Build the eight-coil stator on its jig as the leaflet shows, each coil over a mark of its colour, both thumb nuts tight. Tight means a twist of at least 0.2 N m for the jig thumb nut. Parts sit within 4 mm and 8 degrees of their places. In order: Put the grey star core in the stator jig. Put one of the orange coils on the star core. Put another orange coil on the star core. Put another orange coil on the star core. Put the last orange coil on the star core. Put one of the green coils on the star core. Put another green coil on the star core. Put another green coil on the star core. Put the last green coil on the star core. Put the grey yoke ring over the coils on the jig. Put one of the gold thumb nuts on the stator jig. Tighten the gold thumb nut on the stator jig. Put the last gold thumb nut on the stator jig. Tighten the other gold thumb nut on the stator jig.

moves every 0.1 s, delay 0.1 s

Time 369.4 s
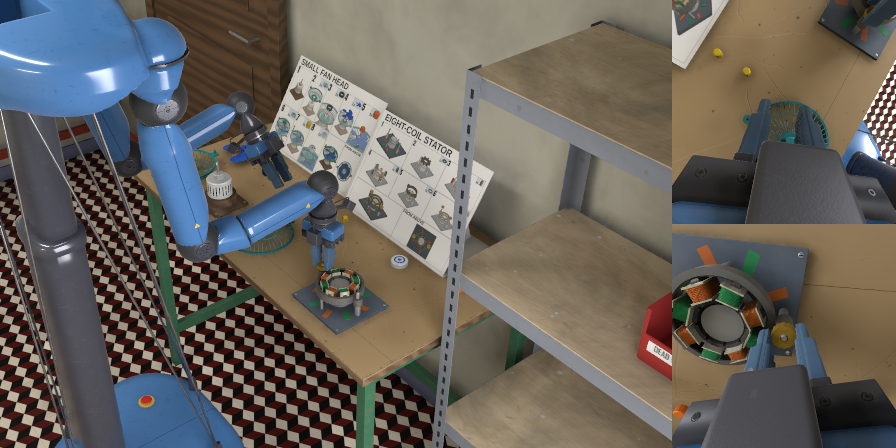C535 R488830682500600500424500565026e419783643 L462807739547584471448500415030e363781730

R500500500500463500500
R500500500500450500500
R500499500500447500500
R500499500500447500500
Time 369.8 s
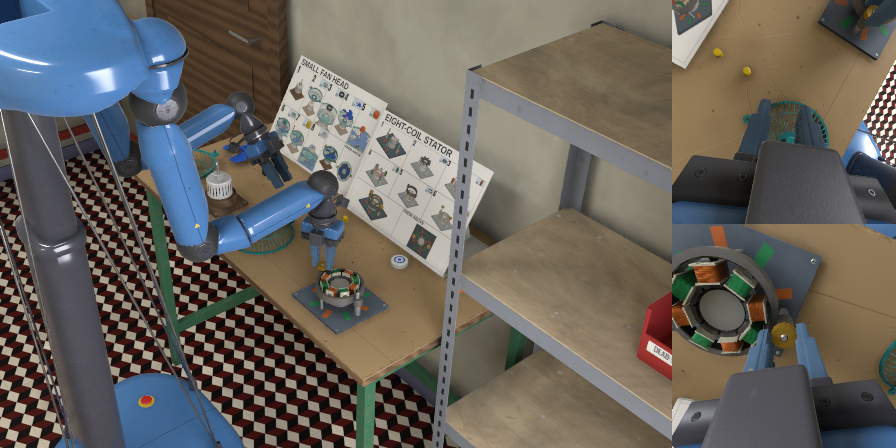C535 R488830682500600500405500531033e419783643 L462806739547584471448500415030e363781730

R500500500500447500500
R500500499500447500500
R500499499501447500500
R499499500501448500500
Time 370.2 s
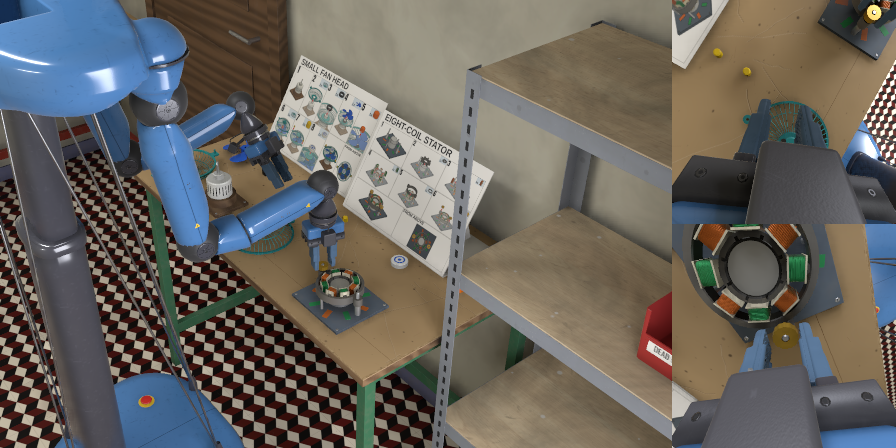C535 R488830681500600500412500452033e419783643 L462807739547584471448500415030e363781730

R499500500500447500500
R500500500500447500500
R500500500500447500500
R500500500500448500500
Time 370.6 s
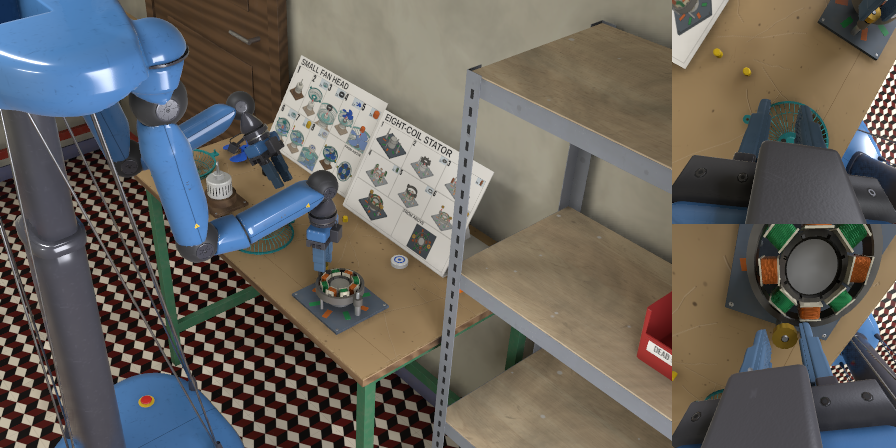C535 R488830681500600500474500404033e419783643 L462807739547584471448500415030e363781730

R500500500500448500500
R500499500500447500500
R500499500500447500500
R500499500500447500500
